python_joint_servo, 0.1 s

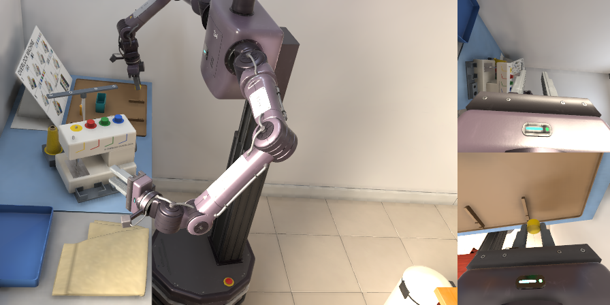R joints 71 78 -122 77 -54 9 -75, 264 -541 88, -24 5 -97, -23 -97 0, 27. L joints 65 85 -115 81 56 57 8, 485 393 380, 56 -83 0, 0 -1 100, 32. Torso joints 873. Base. Camera 627 1388 1282, -33 -72 -61, -94 28 18
right.servo_j([1.246, 1.353, -2.123, 1.351, -0.947, 0.166, -1.309])
right.gripper.move(0.027)
left.servo_j([1.142, 1.486, -2.007, 1.418, 0.981, 0.990, 0.137])
left.gripper.move(0.032)
torso.move(0.873)
base.move(0.000, 0.000, 0.000)

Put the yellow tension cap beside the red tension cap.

right.servo_j([1.317, 1.370, -2.061, 1.470, -1.075, 0.114, -1.187])
right.gripper.move(0.000)
left.servo_j([1.142, 1.486, -2.007, 1.417, 0.979, 0.990, 0.136])
